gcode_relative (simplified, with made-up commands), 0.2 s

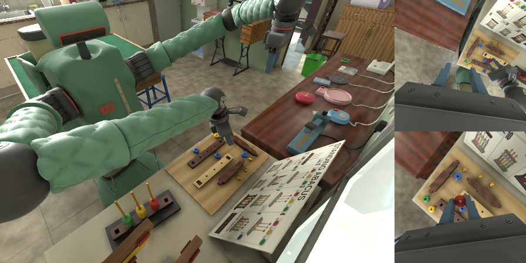R 683 137 127, 28 26 -93, 68 -74 0, 26. L 716 330 364, 0 0 -100, 0 -100 0, 44. Camera 877 -355 675, -41 58 -70, 81 58 0

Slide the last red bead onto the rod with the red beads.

T1 G91 G1 X-11.5 Y-42.6 Z30.6 A0.0 B-0.1 C-9.5 S0.8
T2 G91 G1 X0.0 Y-0.1 Z0.0
